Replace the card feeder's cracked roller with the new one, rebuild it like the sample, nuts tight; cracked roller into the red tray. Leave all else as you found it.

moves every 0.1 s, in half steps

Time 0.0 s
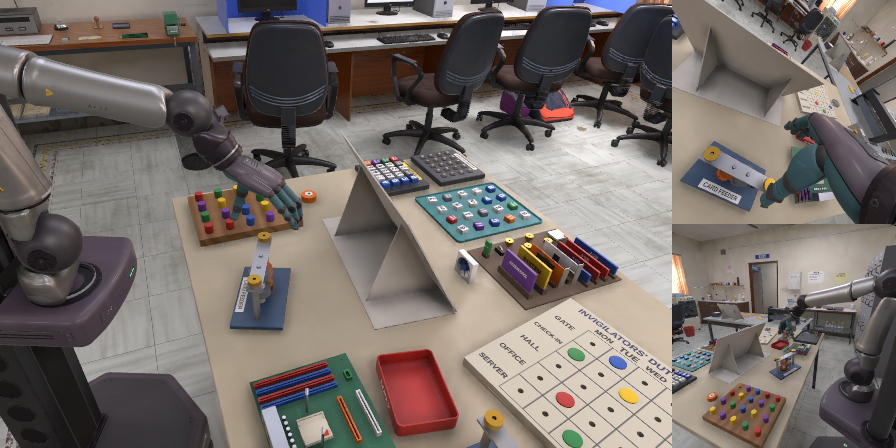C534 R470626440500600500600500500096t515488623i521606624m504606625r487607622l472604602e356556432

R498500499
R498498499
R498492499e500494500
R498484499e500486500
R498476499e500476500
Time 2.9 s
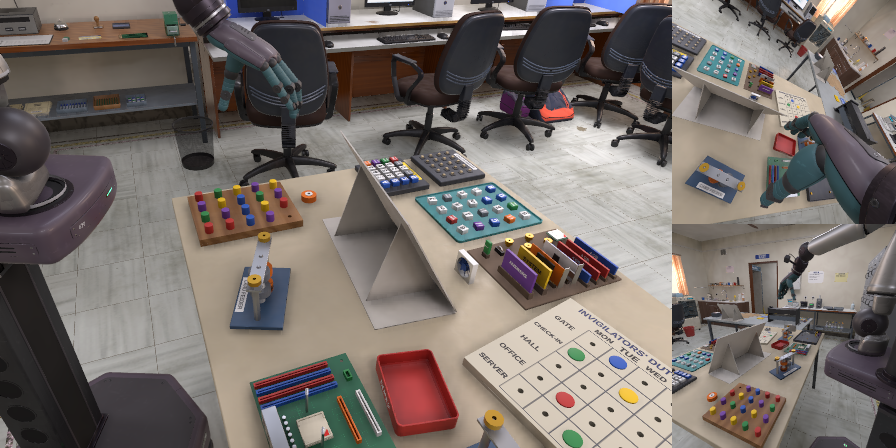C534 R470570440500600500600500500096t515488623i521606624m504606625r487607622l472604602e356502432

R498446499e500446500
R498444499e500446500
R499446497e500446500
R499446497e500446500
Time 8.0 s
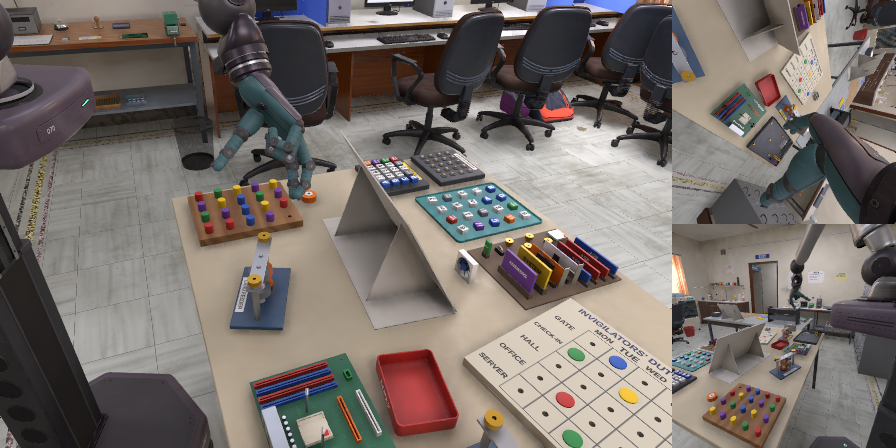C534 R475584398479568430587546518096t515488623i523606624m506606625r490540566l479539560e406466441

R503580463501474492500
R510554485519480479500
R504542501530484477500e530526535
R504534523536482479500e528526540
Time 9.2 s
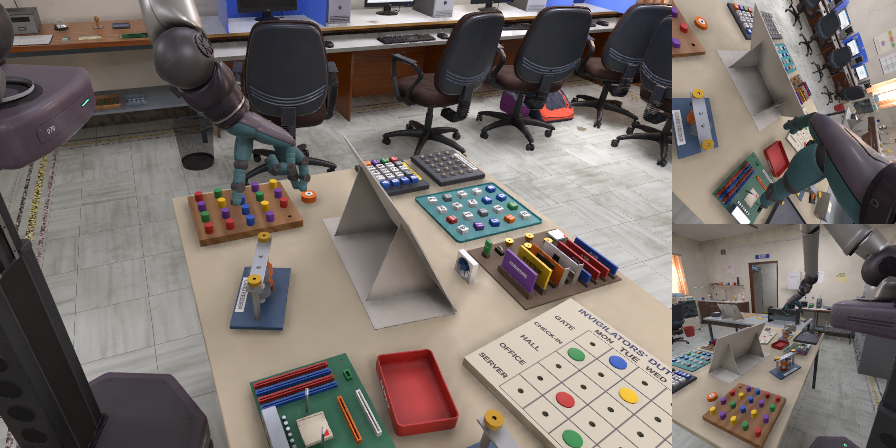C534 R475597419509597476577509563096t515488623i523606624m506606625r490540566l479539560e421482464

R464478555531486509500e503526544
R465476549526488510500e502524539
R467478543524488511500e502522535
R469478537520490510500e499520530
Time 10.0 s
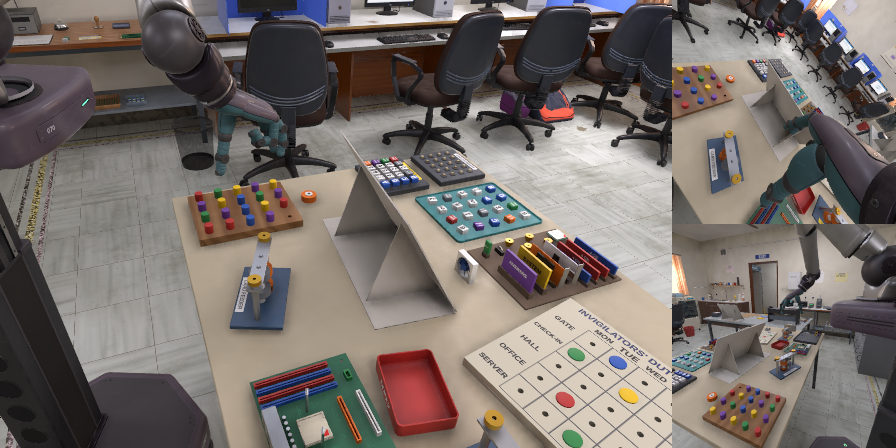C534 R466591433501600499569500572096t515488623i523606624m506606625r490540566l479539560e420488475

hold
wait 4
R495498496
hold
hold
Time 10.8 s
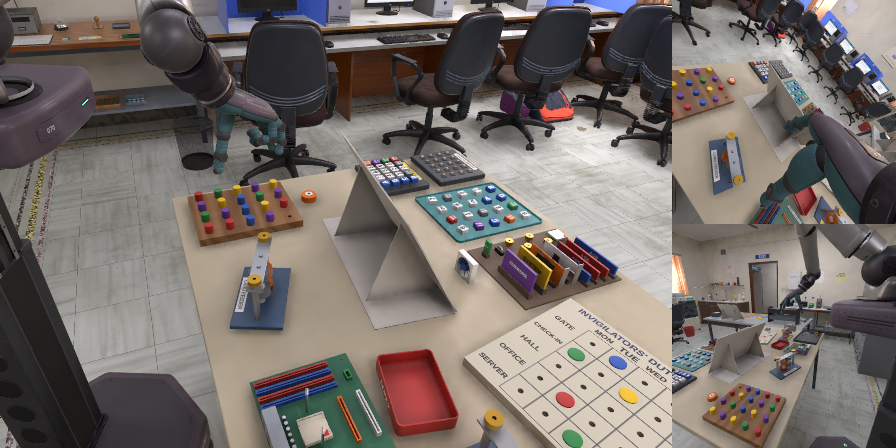C534 R466591433500600500569500572096t515488623i523606624m506606625r490540566l479539560e420488475

hold
hold
R497490486502520501500t500511501i500485501m500488500
R495484474502544501500
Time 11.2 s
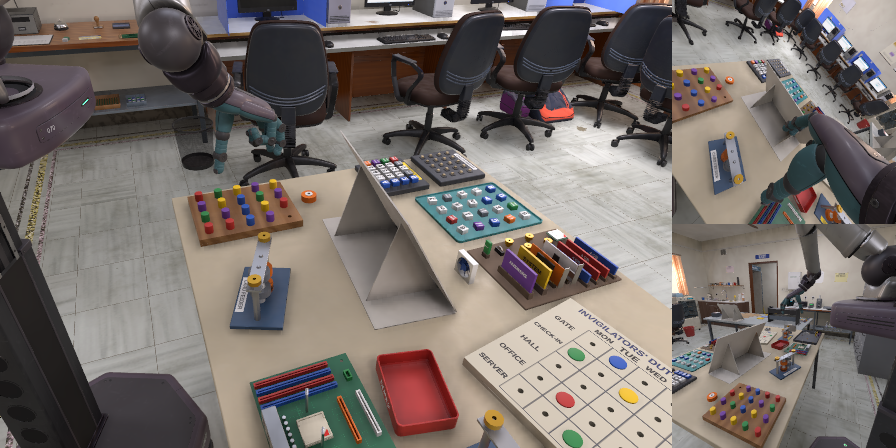C534 R466590432500600500573500568089t515494624i523596626m506600625r490540566l479539560e420488475

R494504470500578500500t500514501i501487500m500488500e470496529
R495536474500602500500t500512500i501489500m500488500e469516553
R496562481500616500500t500512500i500488500m500488500e470536574
R496574488500622500500t500512500i500488500m500488500e465546581
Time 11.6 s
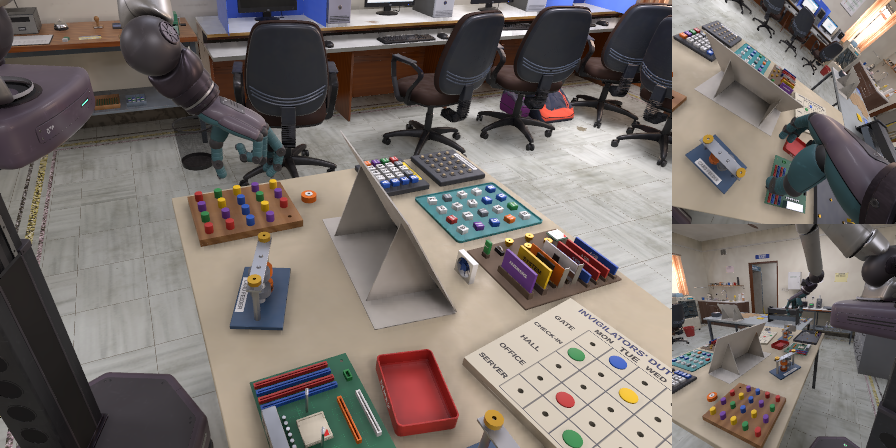C534 R465596428500600501599500517059t515509624i524581626m506585625r490540566l479539560e415489482

R495576490498626499500t500511500i500495500m500489500e459546581
R495576492497626501500t500503500i500496500m500495500e463536565
R494576493498626499500t500502500m500496500
R496576494498626499500t500499500i500499500m500499500
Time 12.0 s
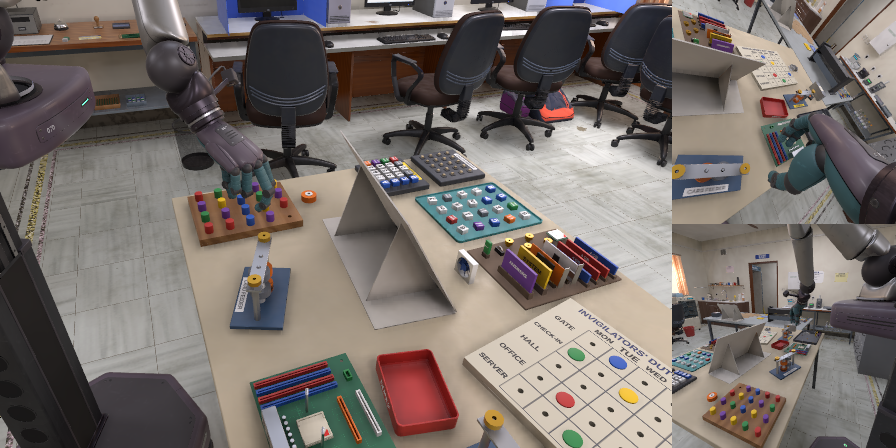C534 R465609427500600501584501446046t515515625i524576625m506577625r490540566l479539560e410495493

R497578497498626499500t501511498i499495499m500494498r500500499l500501499
R499576497498626499500t500503500i500499500m501499500r499500500l500501500
R496576499499626502500t501513498i500494499m500494499r500500499l500500499
R496576500499626502500t499497501i501502501m500502501r500500501l500500501
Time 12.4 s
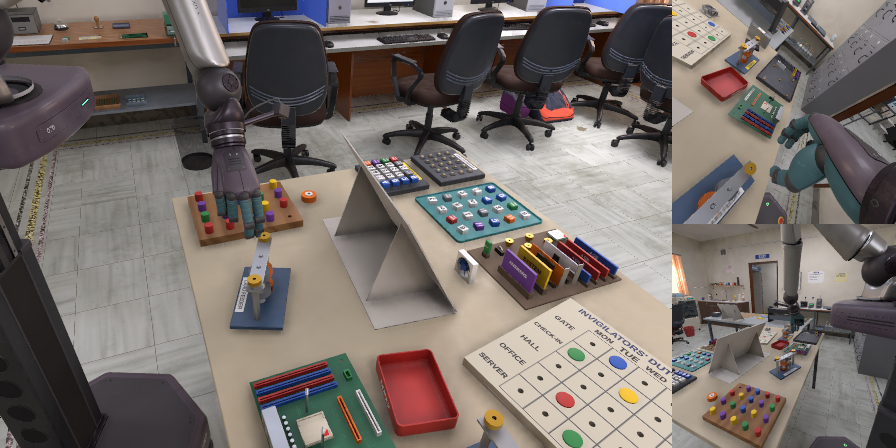C534 R465622426501600500525500403032t516524623i524572625m506572625r490540565l479539559e419495485

R495578502501624503500i500502500e588556441
R495578502501624503500e588572441
R496576500502624501500e587580434
R496576499502622501500t500499500l500500499e581586432
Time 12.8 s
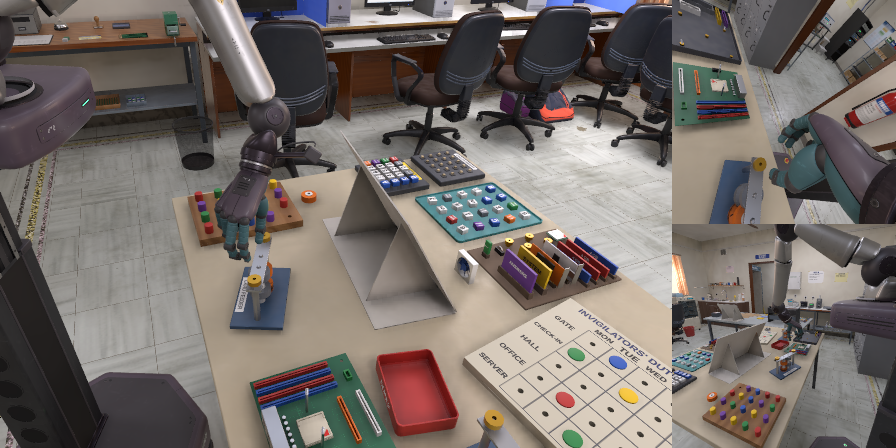C534 R465635427500600500453500411041t515519625i524575625m506575625r490540567l479539560e433506475

R496574499502608501500e570584434
R496570499501588503500e557580440
R497554497502560501500
R497534497500538500500
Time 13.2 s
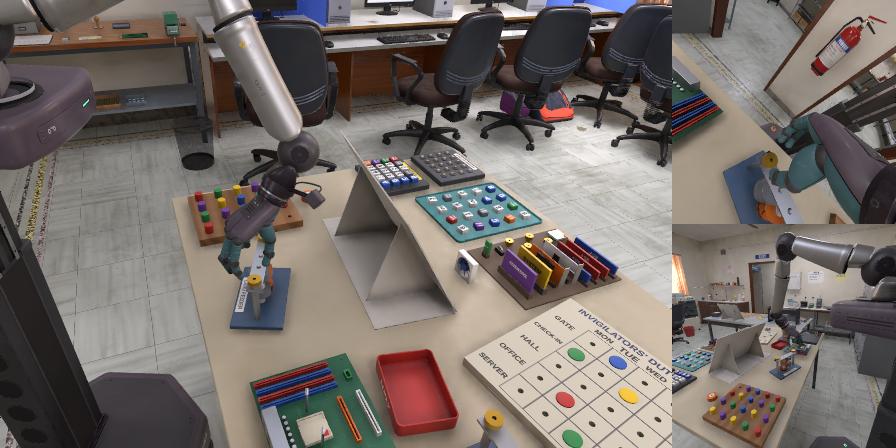C534 R465647427500600500417500445041t515518625i524575625m506575625r490540567l478539559e444520465

hold
hold
hold
hold
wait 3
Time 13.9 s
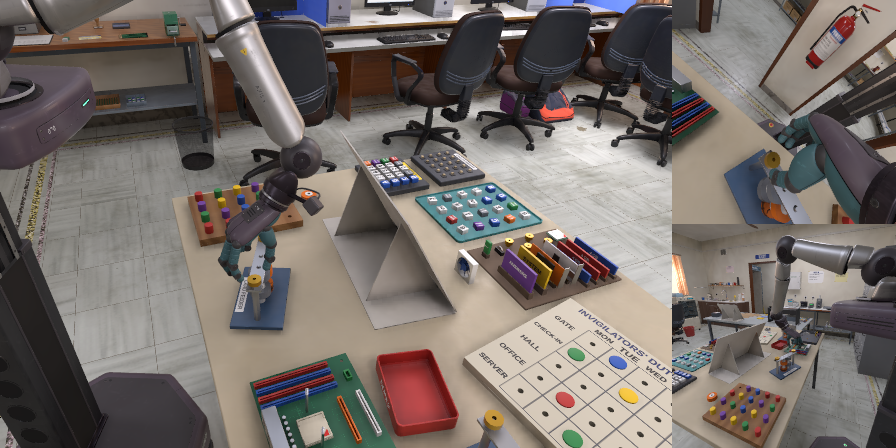C534 R465648427500600500414500449041t515518625i524575625m506575625r490540567l478539559e445522464

R498516499t500506500i500496500m500495500
R498530499
R498536499i500496500m500495500
R499530497t500505500i500496500m500495500
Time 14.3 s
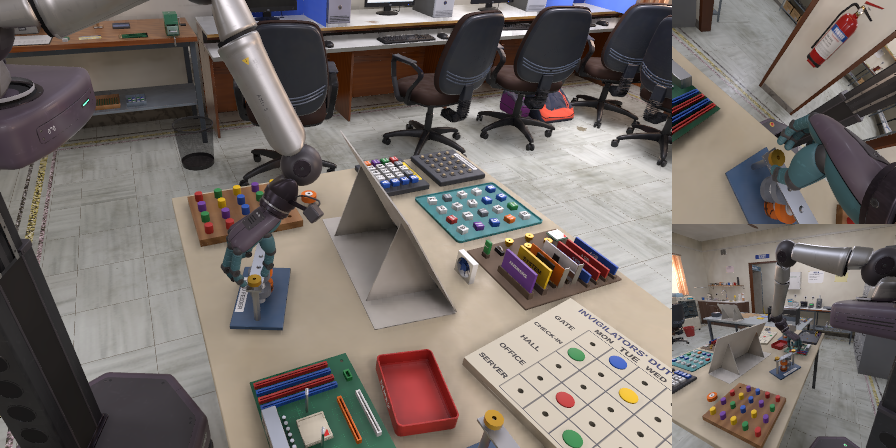C534 R465652427500600500414500449031t515524625i523571625m506570625r490540567l478539559e446525464

R499518497t500505500i500496500m500495500
Ri500496500m500495500
Rt500499500i500496500m500495500
Ri500496500m500495500
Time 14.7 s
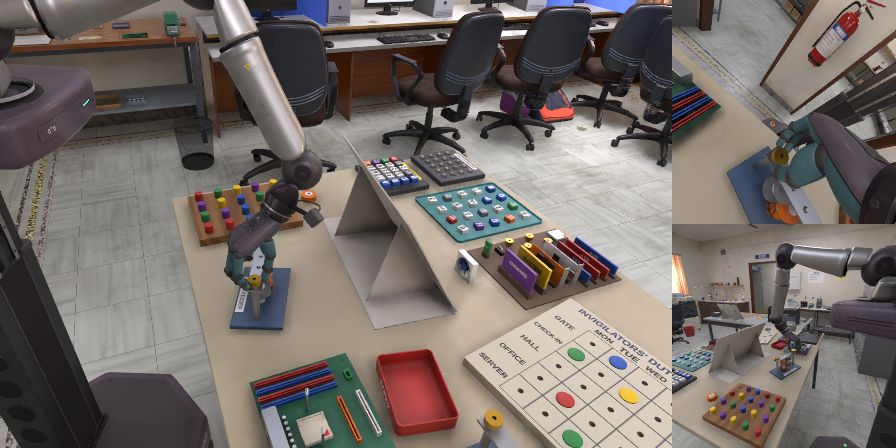C534 R465654427500600500414500449024t515526625i524565625m506564626r490540567l478539559e446527463

Ri500496500m500499499
Ri500496500
R498500499500488500500i500496500
R498498499500472500500i500495500
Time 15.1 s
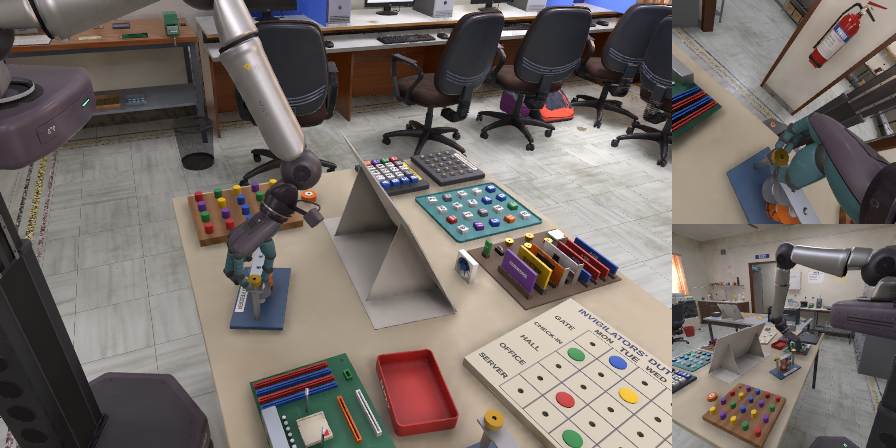C534 R465654426500600500416500446023t515524625i524561625m506564625r490540567l478539559e446527464

R498498499502450501500t500507499i500499500m500499500r500500499
R499498497501432498500t501512497i499497498m500497499r500500497l501500498
R499498497501420498500t501516496i499495497m500495498
R497498497500416500500t500516496i499493497m500494498r500500497l501500497
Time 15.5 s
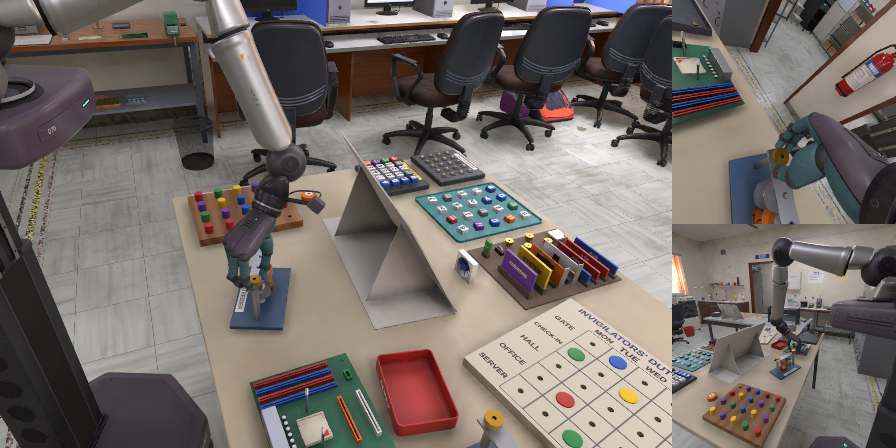C534 R465654427500600500443501418020t516527624i524562625m506563624r490540564l479539558e443525471

R497498497500416500500t500516496i499492498m500493498r500500497
R497498497500416500500t500518494i498491497m500492497r500500497l501500498
R497498497500416500500t500519494i498491497r500500497l500500498
R497498497500418500500r500500497l500500498
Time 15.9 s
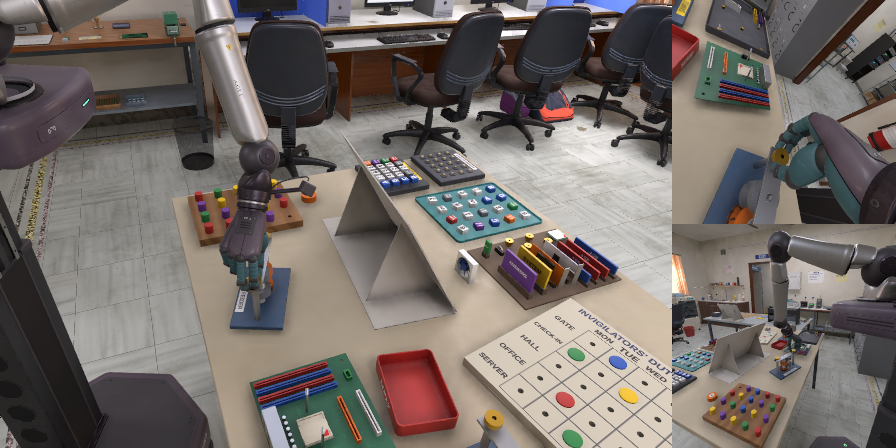C534 R465654427500600501489501401019t516528624i523561625m506562624r490540561l479539555e437524481

R496498499498432499500l500500498
R496498499498448499500r500501497l500501498
R497498497500470500500
hold
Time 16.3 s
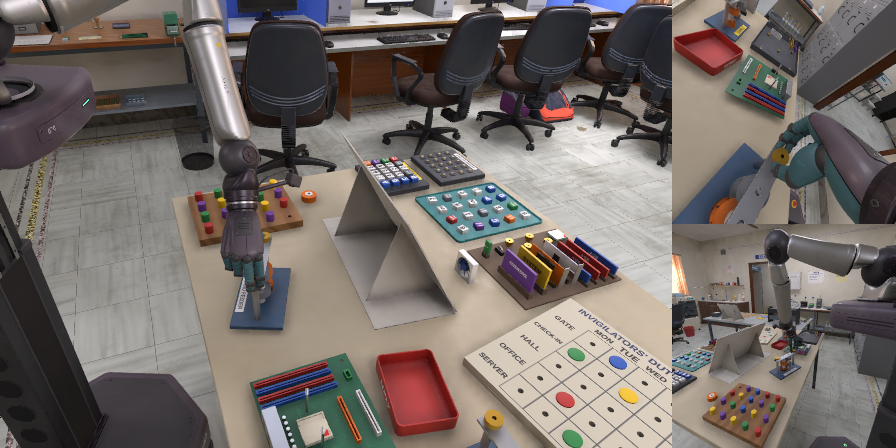C534 R465654427500600500518501402019t516528624i523561625m506562624r490540558l479540552e431526489

Rt499519494r500501499l500501499
R495498496
hold
Rr499501499l500501499
Rt499510498i499496499m500496499r500501500
R496496499t499500500i500499500m500499500r500499500l500499500
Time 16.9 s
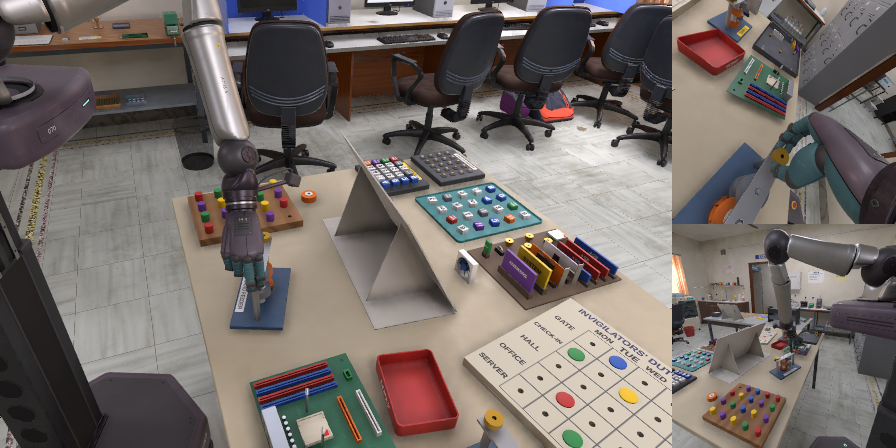C534 R465654427500600501519501402020t516527624i523562625m506562625r490542556l478542551e431526489

R496494499498500499500t500498500i500502500m500502500r500499501l500499501
Rt500496500i500504500m500504500
Rt500493500i500509500m500508500r500500502l500500501
Rt499494500i500510500m500508500l501498503
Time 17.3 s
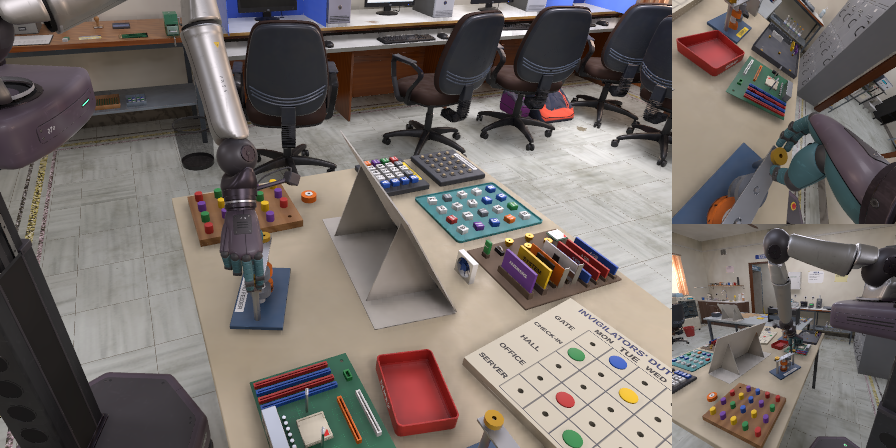C534 R465654427500600500519500402032t516522625i524568625m506569625r490541558l478541552e431526490

Rt499498500i500506500r500501505l501499505
Rr500499504
Rr500500503l500500502
Rr500500502l500500502
R495500496r500500502
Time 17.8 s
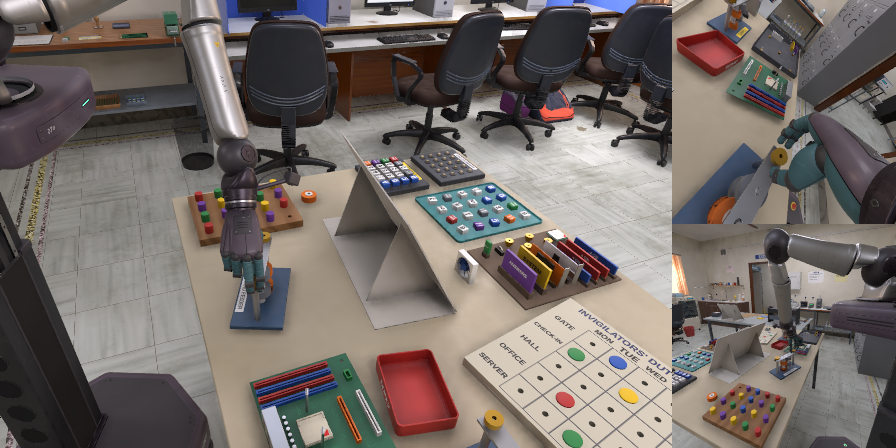C534 R465654427500600500519500402036t515521625i524572625m506573625r490541563l478539557e431526490

R484500479
R475500459r500500502l500500501
R478498445
R494498442r500500502l501500501
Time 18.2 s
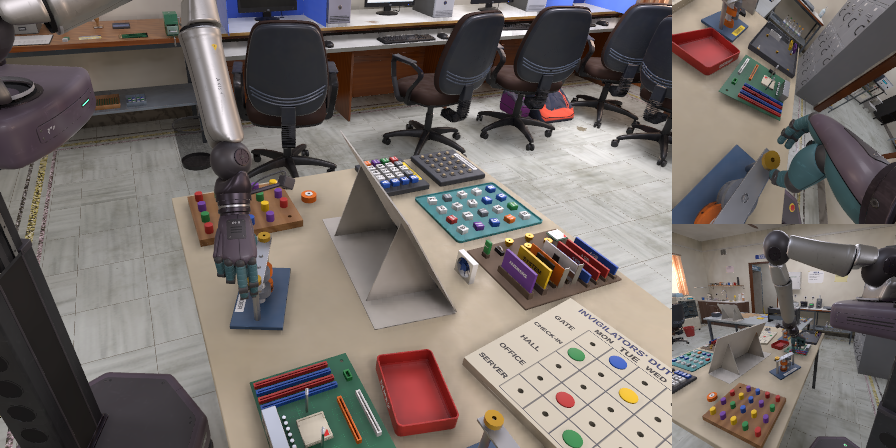C534 R462654422500600500519500402040t515517625i524572625m506573625r490541565l478539559e432528489

R517498451t500505499
R537498465t502507499
R548498492t504507499e524492464
R547498518501502498500t505505500e512488479
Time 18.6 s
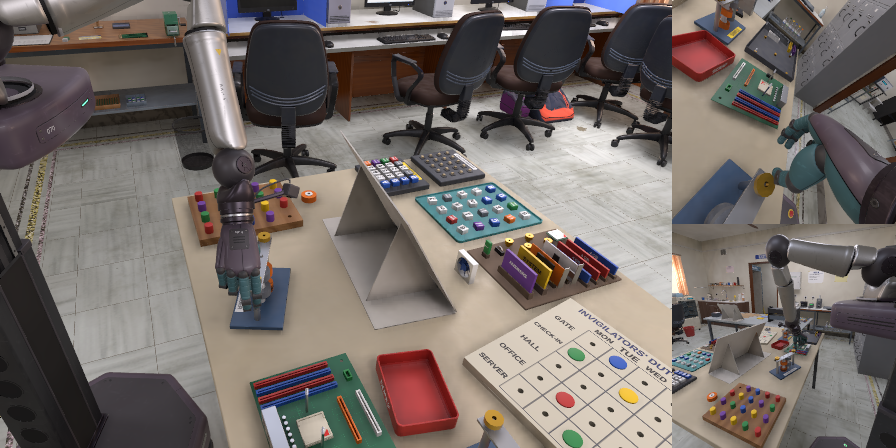C534 R466654415499600500519500402034t512523624i524572625m506573625r490540566l479540559e436528484

R528500538t505501500
R504500546t503499501
R478498541t501497501
R459498529t499494501
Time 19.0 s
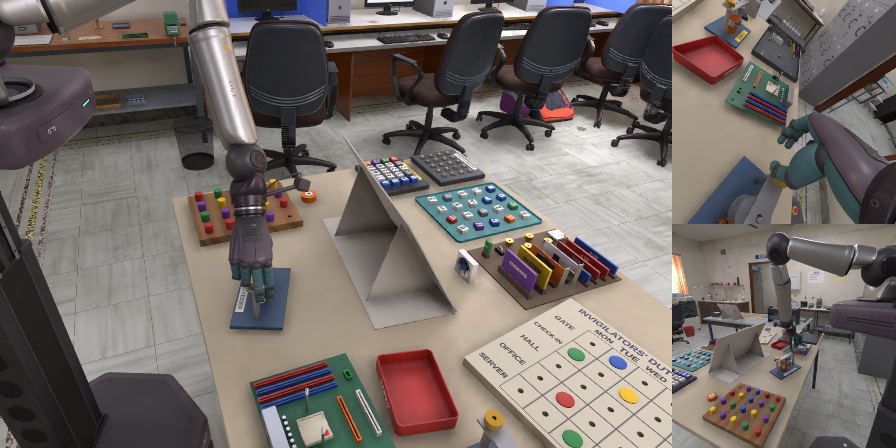C534 R470654422500600500518500402029t520529623i524572625m506573625r490540566l479540559e434526485

R449500504t496492501
R449500481t493492501
R466498455t491496500
R488498446t492502500
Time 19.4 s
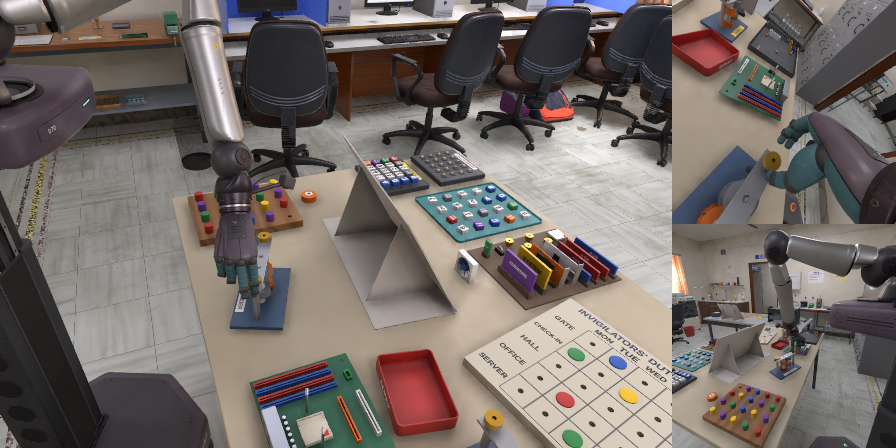C534 R463654422500600500518500402043t517514625i524572625m506573625r490540566l479540559e432527489

R515498450t495506499
R535498464t499509499
R546498492t502508499
R545498517t505506500
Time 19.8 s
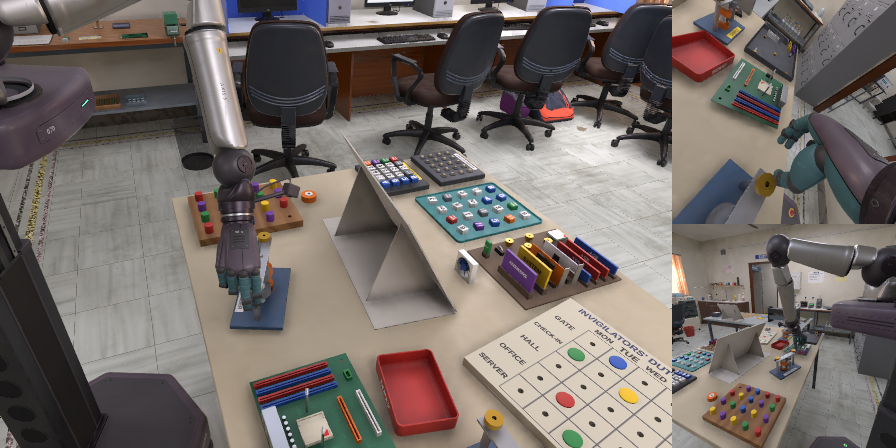C534 R467653416500600500518500402035t508523623i524572625m506573625r490540566l479540559e436527483

R526500538t506502501
R506500547t506498501
R479500543t505494501
R460500532t502489502
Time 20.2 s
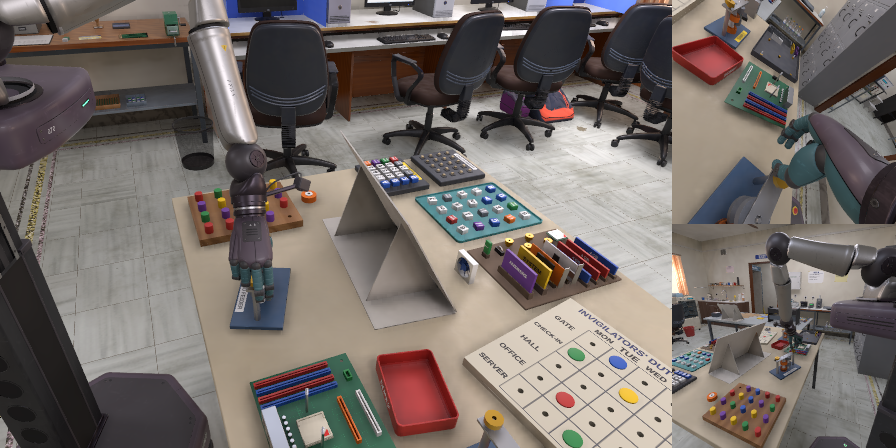C534 R470653422500600500518500402026t519531623i524572625m506573625r490540566l479540559e434526485

R448500506t498488502
R449500481t494489501
R463500456t492494500
R486500446t492500500
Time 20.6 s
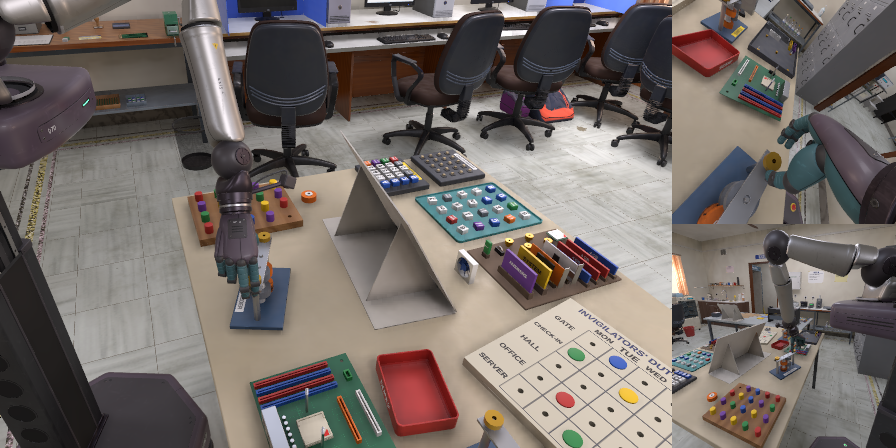C534 R463653422500600500518500402044t518513625i524572625m506573625r490540566l479540559e432527489

R515498450t494506499
R535498464t497509499
R545498489t502511499e523494466
R546498515t506510500
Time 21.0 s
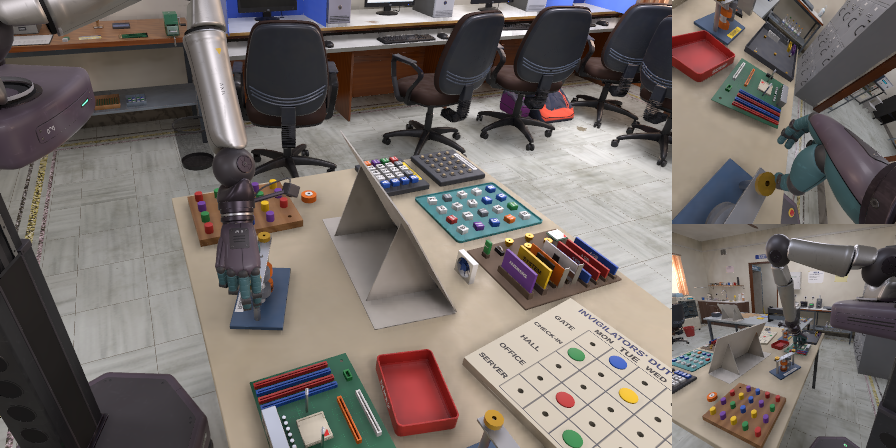C534 R466653416500600500518500402038t506519623i524572625m506573625r490540566l479540559e436527484

R532498540t509505501
R513500556t509500501
R481500555t508495502
R457500546t504492502
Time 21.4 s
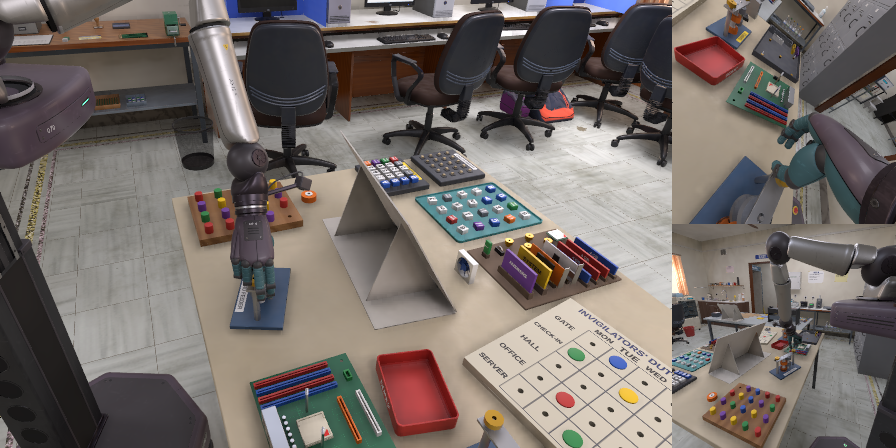C534 R470653423500600500518500402030t518528624i524572625m506573625r490540566l479540559e435526485

R456498526t501493501
Rt499495500
Rt497498500
Rt497500500
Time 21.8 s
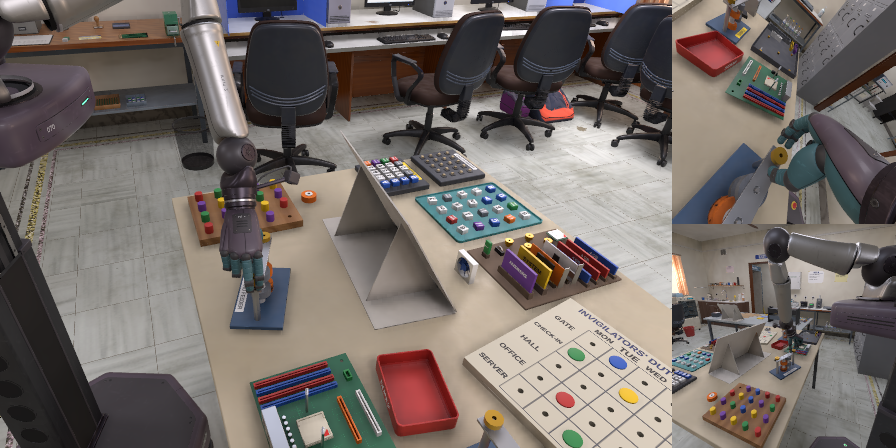C534 R465653427500600500518500402037t518520625i524572625m506573625r490540566l479540559e431526490

Rt497501500
hold
hold
R484500479
R475500459
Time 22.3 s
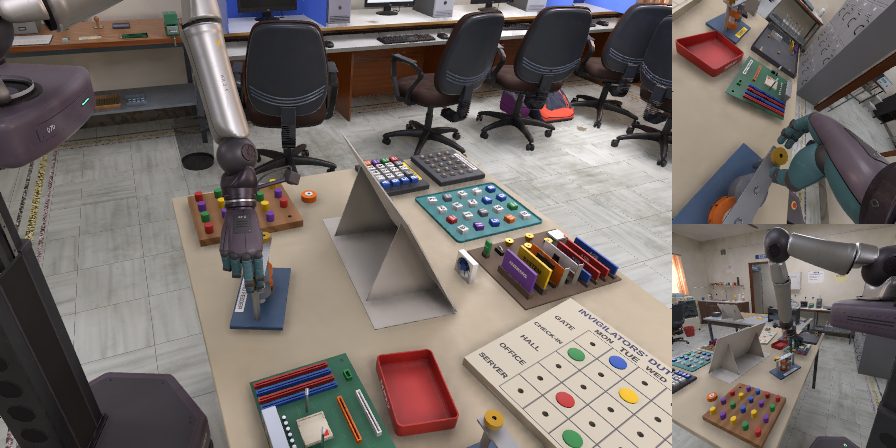C534 R465653426500600500518500402036t515521625i524572625m506573625r490540566l479540559e431526489

R479498443
R495498440
R517498449
R535498464500500500500t502507499
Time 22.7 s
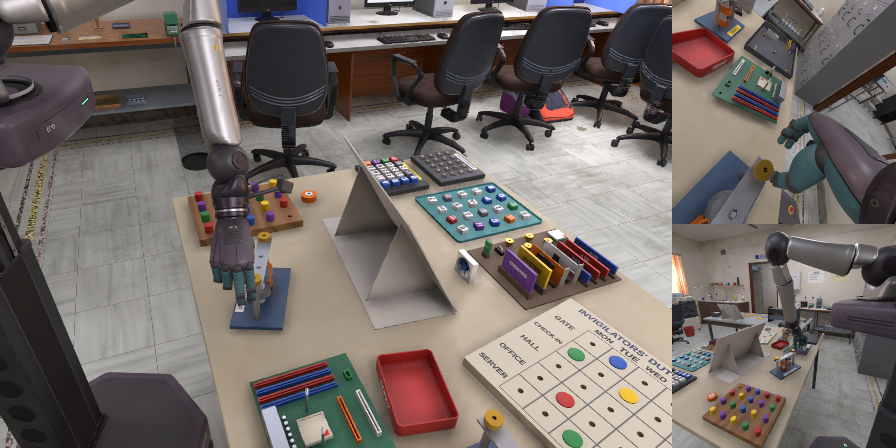C534 R463653418500600500518500402041t512517625i524572625m506573625r490540566l479540559e434527486

R548498492t504507499
R547498518t506505499
R528500538t506501500
R505500549
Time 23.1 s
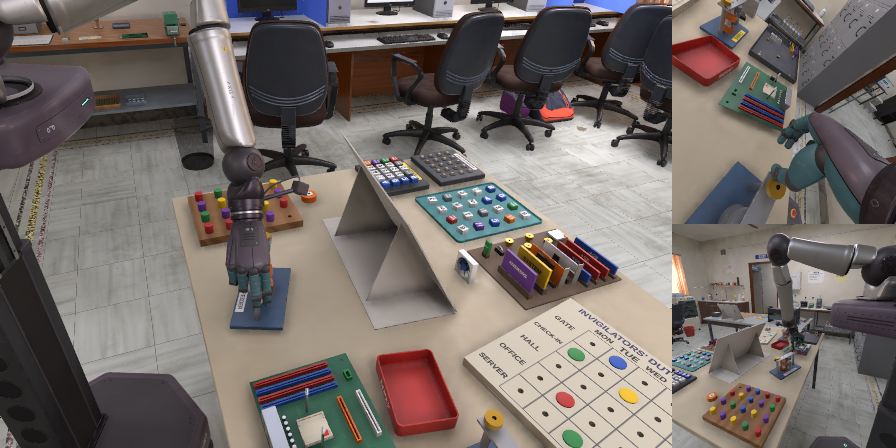C534 R470653418500600500518500402031t516526623i524572625m506573625r490540566l479540559e436526483

R479498543t502497501
R460498528t499496501
R450498502t497494501
R450500479t494494501
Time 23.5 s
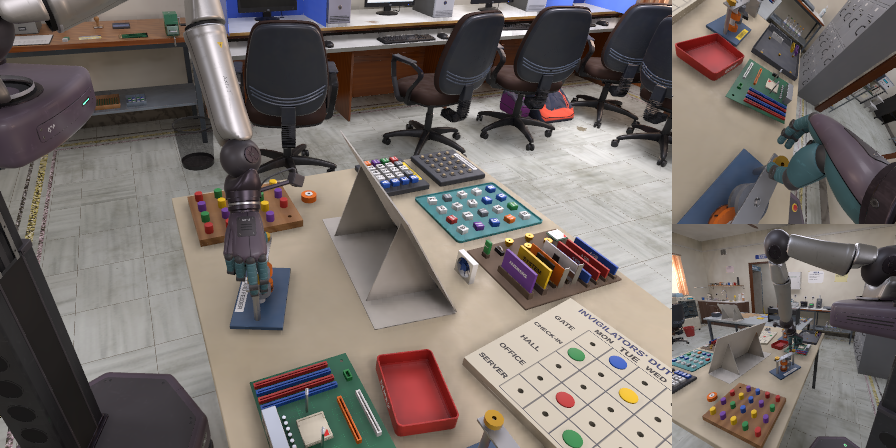C534 R466653425500600500518500402035t522522624i524572625m506573625r490540566l479540559e432526488

R465500457t491497500
R486500446t491503499
R515498448t494507499
R536498462t498508499
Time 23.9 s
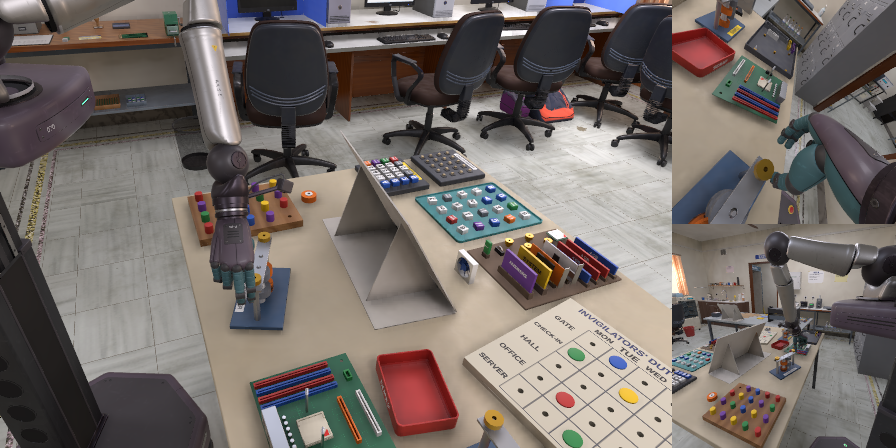C534 R463653418500600500518500402040t511517624i524572625m506573625r490540566l479540559e434527486

R546498492t501506500e522490465
R545498517t504504500
R526498538t505501501
R507498550t506498501
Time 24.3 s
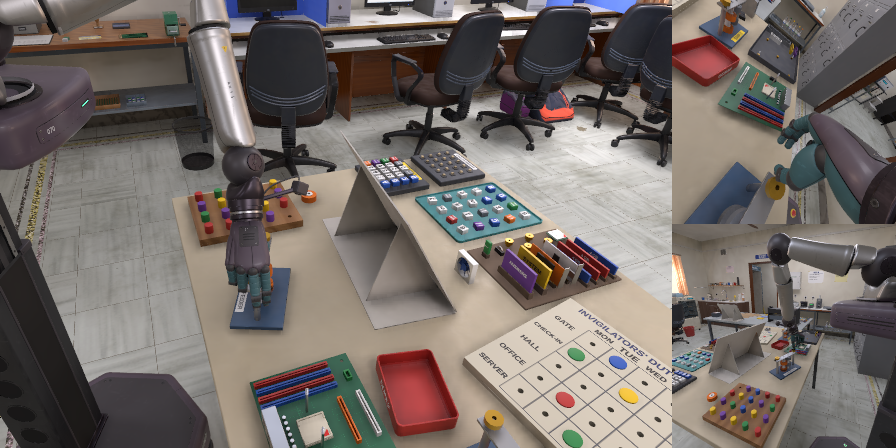C534 R470653418500600500518500402029t511528623i524572625m506573625r490540566l479540559e436526482

R480500546t505494501
R459500534t502490502
R447500505t498489502
R446500479t495490501
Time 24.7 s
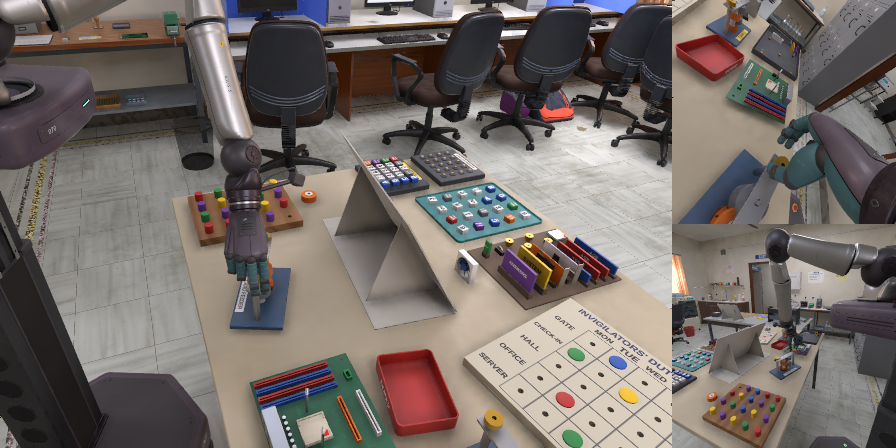C534 R467653425500600500518500402036t521522625i524572625m506573625r490540566l479540559e432525488

R463500456t493495500
R487500444t493501499
R516500446t495506499
R538498457t498509499
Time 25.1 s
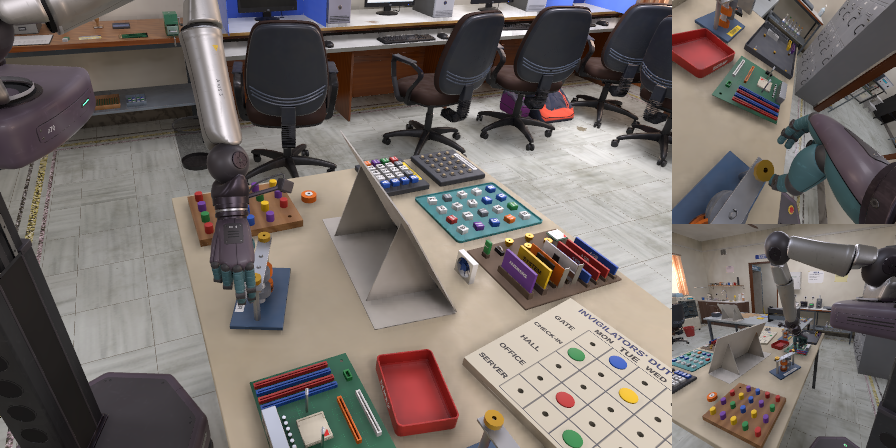C534 R463653418500600500518500402045t511512625i524572625m506573625r490540566l479540559e434527486

R554498486t502510499
R558498516t505507500
R535498548t504503500
R505498562t503500500
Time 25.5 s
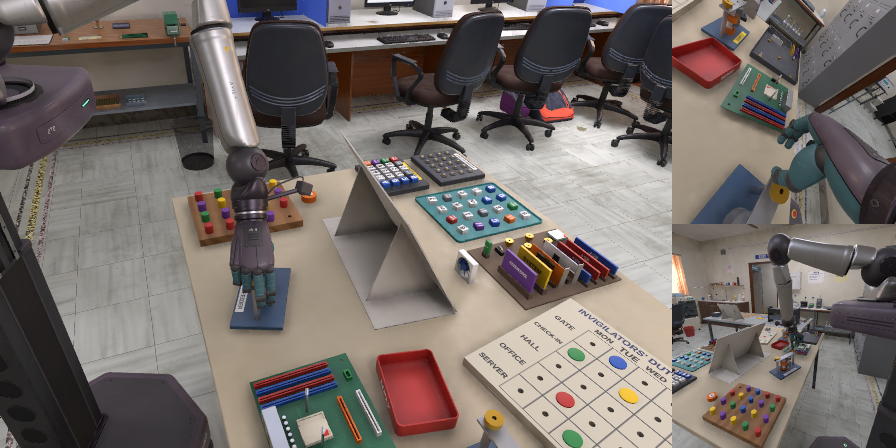C534 R472653418500600500518500402035t514523624i524572625m506573625r490540566l479540559e437526481

R468498556
R446498542
R454500521
R474500507
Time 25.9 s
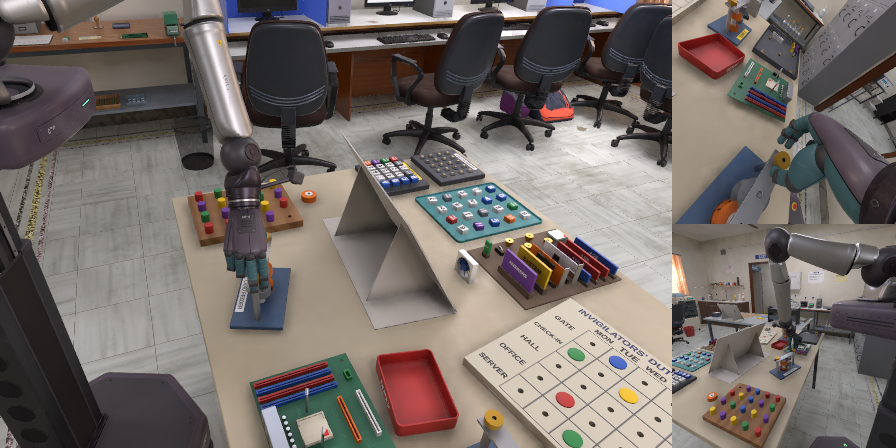C534 R466653427500600500518500402035t515522624i524572625m506573625r490540566l479540559e431525489

hold
hold
hold
R496498499
hold
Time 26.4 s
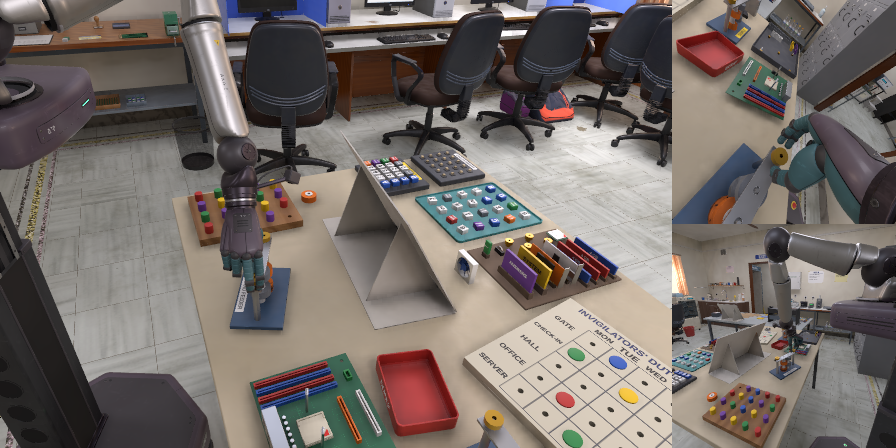C534 R465653427500600500518500402035t515522624i524572625m506573625r490540566l479540559e431525490

hold
hold
R484500479
R472500460
R475500441
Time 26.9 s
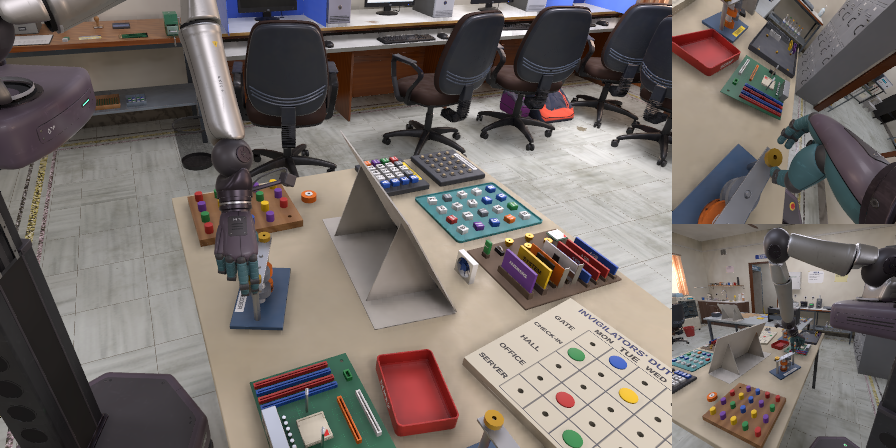C534 R462653423500600500518500402037t515521624i524572625m506573625r490540566l479540559e431526489

R494498442
R518498451t501501500
R537498469t501501501e527496461
R547498494e520490469
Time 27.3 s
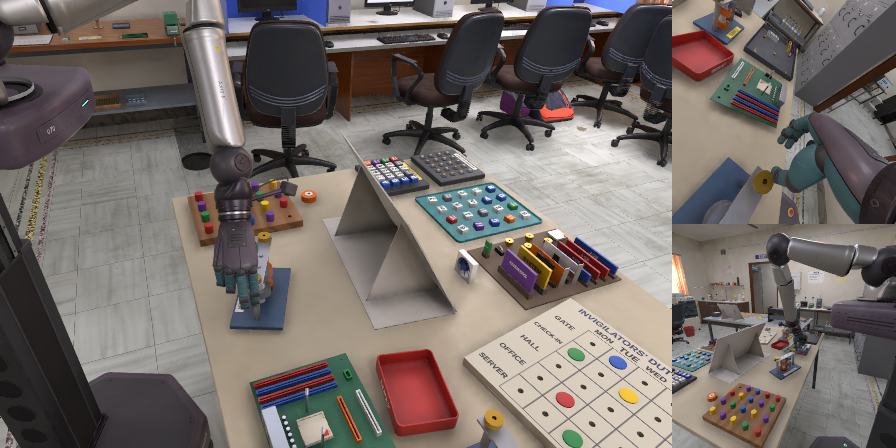C534 R465653416500600500518500402034t513523624i524572625m506573625r490540566l479540559e435527485

R546500520e512490481
R531500544t502498501e497490501
R509500557t502496500
R477500555
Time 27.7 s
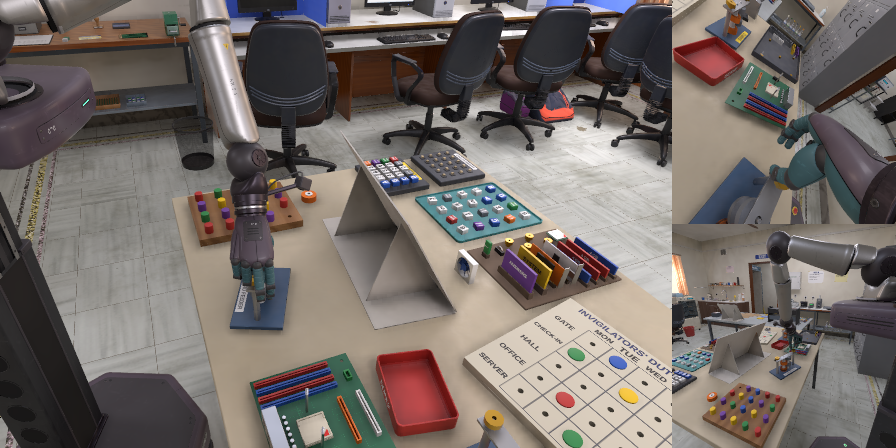C534 R471653423500600500518500402035t517522625i524572625m506573625r490540566l479540559e436525483

R455500545t499496500
R459498525t499499500
R475498510
Rt499501500
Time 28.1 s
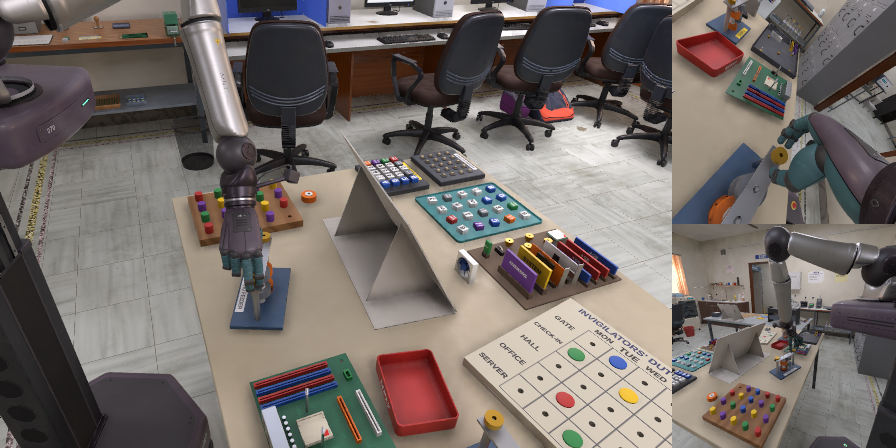C534 R465653427500600500518500402037t516520624i524572625m506573625r490540566l479540559e431525489

hold
R498500499
hold
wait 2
R500500496t500505500i500495500m500496500
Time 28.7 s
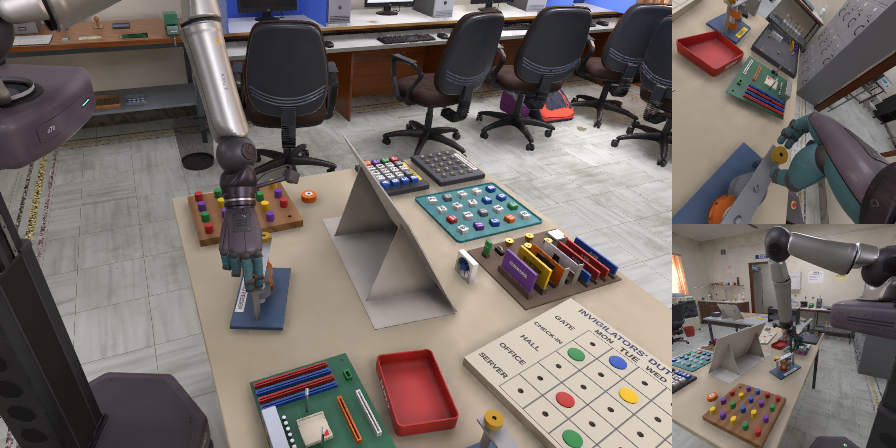C534 R465653427500600500518500402036t515521624i524572625m506572625r490540566l479540559e431525489

R500502496
Rt500505500i500495500m500496500
Rt500505500i500495500m500496500
Rt500504500i500495500m500496500
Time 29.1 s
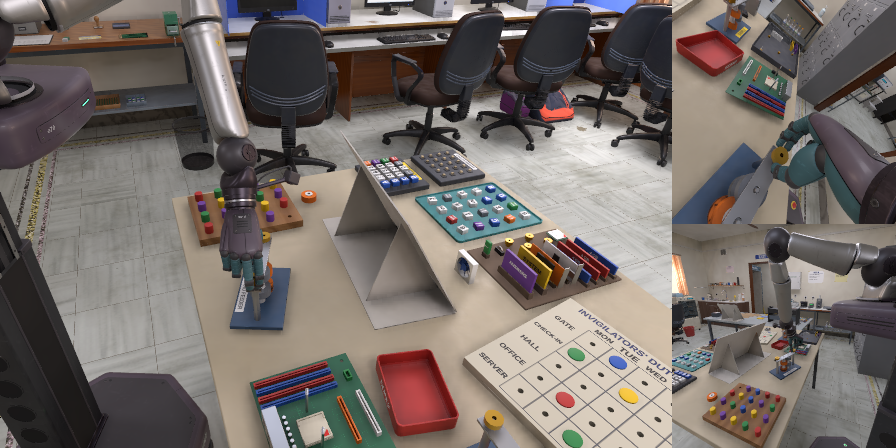C534 R465653427500600500518500402024t515527625i524566625m506567625r490540566l479540559e431525489

R499498497500498500500t500505500i500495500m500496500
R499498497500486500500t500499500i500500499m500496501
R499498497500470500500t500502499i500498499m499500500
R498500499500448500500t500508498i499496499m500499499r500500499
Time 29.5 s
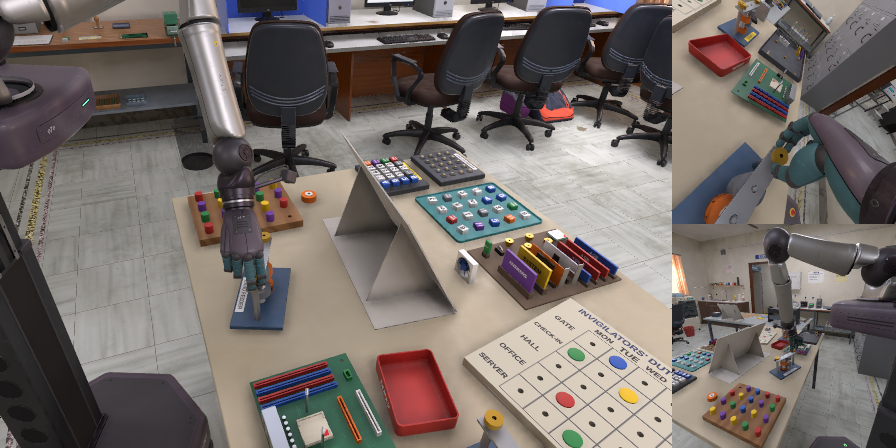C534 R465653427500600500528500404022t515527625i524565625m506565626r490540566l479540559e430526491

R499500497501426498500t501513497i499494499m500497498r500500497l500500497
R497500497501402498500t501511497i499495499
R499498497501384498500r500500497e388686588
R500498500500372500500t501512497i499495499m500496499r500500497l501500498e404700551
